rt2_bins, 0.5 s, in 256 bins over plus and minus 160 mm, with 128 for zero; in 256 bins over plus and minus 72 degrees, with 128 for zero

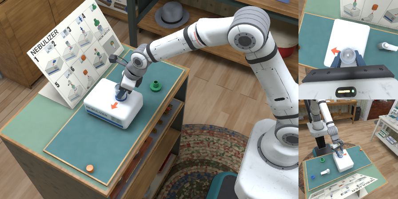R 688 46 134, 42 11 -90, 24 -97 0, 40. Camera 242 732 1105, 26 -56 -79, -91 -41 -1

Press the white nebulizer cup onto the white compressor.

0 128 128 134 128 128 128 118
